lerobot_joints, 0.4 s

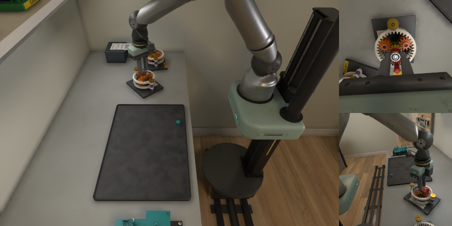R joints -12 33 -30 97 19 55 25, 565 -92 107, 0 0 -100, 76 65 0, 21. Torso joints 513. Base. Camera 441 762 662, 0 -71 -71, -100 0 1
{"j1.pos": -12.0, "j2.pos": 32.7, "j3.pos": -29.8, "j4.pos": 96.9, "j5.pos": 19.2, "j6.pos": 55.4, "j7.pos": 24.6, "grip.pos": 19, "t1.pos": 512.6, "forward.pos": 0.0, "left.pos": 0.0, "turn_left.pos": 0.0}

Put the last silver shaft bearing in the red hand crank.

{"j1.pos": -12.8, "j2.pos": 33.7, "j3.pos": -31.0, "j4.pos": 97.4, "j5.pos": 20.6, "j6.pos": 54.6, "j7.pos": 23.6, "grip.pos": 10, "t1.pos": 512.2, "forward.pos": 0.0, "left.pos": -0.1, "turn_left.pos": 0.0}
